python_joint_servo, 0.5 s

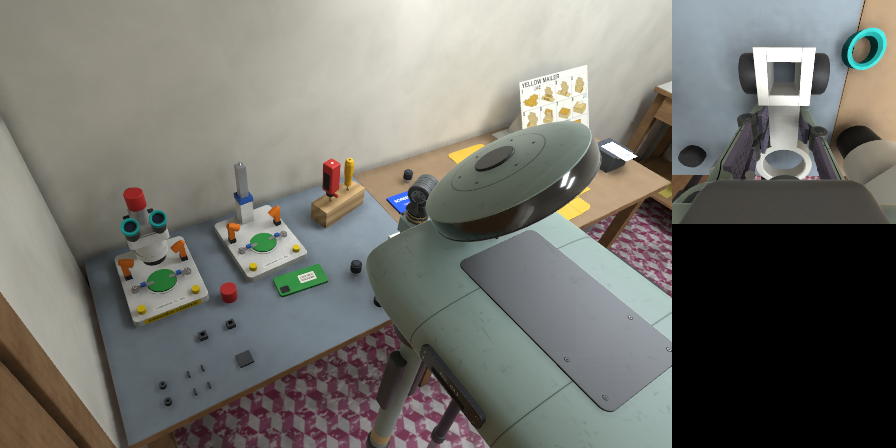R joints 106 90 -82 133 -84 95 -152, 496 -221 39, 0 1 -100, 0 -100 -1, 34. Torso joints 621. Base. Camera -162 492 1036, 60 -40 -69, -50 -86 6
arm.servo_j([1.843, 1.579, -1.434, 2.317, -1.465, 1.664, -2.659])
arm.gripper.move(0.034)
torso.move(0.621)
base.move(0.000, 0.000, 0.000)

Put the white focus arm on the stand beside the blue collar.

arm.servo_j([1.833, 1.603, -1.386, 2.307, -1.416, 1.685, -2.652])
arm.gripper.move(0.000)
